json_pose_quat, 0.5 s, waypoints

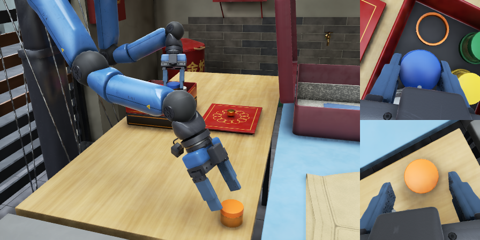R 702 -449 62, 50 -15 -85, -29 -96 -1, 78. L 381 102 124, 13 -51 -85, -97 -24 0, 52. Base. Camera 835 -1091 526, -31 87 -39, 94 33 -4
{"right": {"position": [0.702, -0.449, 0.062], "rotation": [0.037, 0.952, -0.140, 0.269], "gripper": 0.078}, "left": {"position": [0.381, 0.102, 0.124], "rotation": [0.168, 0.758, -0.592, 0.214], "gripper": 0.052}, "base": [0.000, 0.000, 0.000]}

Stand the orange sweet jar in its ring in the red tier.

{"right": {"position": [0.722, -0.456, 0.028], "gripper": 0.044}, "left": {"position": [0.381, 0.102, 0.086], "rotation": [0.168, 0.759, -0.592, 0.214], "gripper": 0.067}}
